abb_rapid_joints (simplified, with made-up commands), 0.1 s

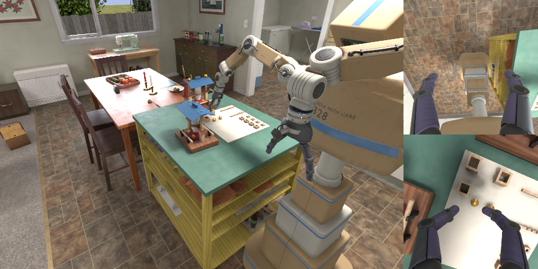R joints 15 111 -80 80 -20 17 -117, 102 -784 112, 9 -23 -97, -94 -34 0, 44, tips 0 -31 146, 0 30 147. L joints 139 -12 -132 74 -49 59 -89, 408 41 344, 0 0 -100, 0 -100 0, 126, tips 0 75 146, 0 -74 147. Torso joints 568. Base. Camera 892 342 768, -44 -72 -53, -85 53 -2
T_ROB_R: MoveAbsJ [15.4,111.4,-80.1,79.5,-19.9,17.3,-117.5], v10, fine, tool0;
T_ROB_R: g_MoveTo 43.9;
T_ROB_R: Set_thumb [0.0,-30.6,146.0];
T_ROB_R: Set_index [0.0,29.9,146.6];
T_ROB_L: MoveAbsJ [139.3,-12.3,-131.6,74.4,-48.5,59.1,-88.9], v10, fine, tool0;
T_ROB_L: g_MoveTo 126.1;
T_ROB_L: Set_thumb [0.0,74.6,146.0];
T_ROB_L: Set_index [0.0,-74.0,146.6];
Set_torso [567.7];
Set_base [0.0,0.0,0.0];

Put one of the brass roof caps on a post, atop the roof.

T_ROB_R: MoveAbsJ [15.5,105.9,-86.1,74.9,-13.4,16.5,-119.0], v300, fine, tool0;
T_ROB_R: g_MoveTo 44.6;
T_ROB_R: Set_thumb [0.0,-31.2,145.8];
T_ROB_R: Set_index [0.0,30.0,146.5];
T_ROB_L: MoveAbsJ [139.3,-12.3,-131.7,74.4,-48.5,59.1,-89.0], v10, fine, tool0;
